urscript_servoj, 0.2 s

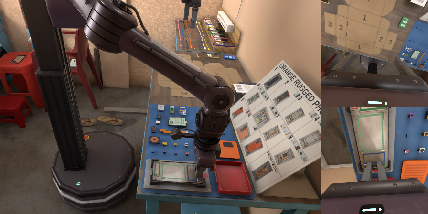R joints 70 71 -100 61 -61 9 -87, 420 -590 33, 0 0 -100, 19 98 1, 14. L joints 118 9 -111 82 -78 30 161, 512 16 314, 0 0 -100, 0 -100 0, 110. Torso joints 797. Base. Camera 199 -1003 607, 16 78 -60, 99 -16 6
servoj([1.2208, 1.2476, -1.7509, 1.0580, -1.0600, 0.1490, -1.5215]) # right
rq_move(223) # right
servoj([2.0618, 0.1608, -1.9335, 1.4315, -1.3676, 0.5160, 2.8056]) # left
rq_move(0) # left
set_torso([0.797])
set_base([0.000, 0.000, 0.0000])

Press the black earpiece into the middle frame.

servoj([1.2171, 1.2441, -1.7523, 1.0527, -1.0549, 0.1502, -1.5216]) # right
rq_move(188) # right
set_base([0.000, 0.000, -0.0003])
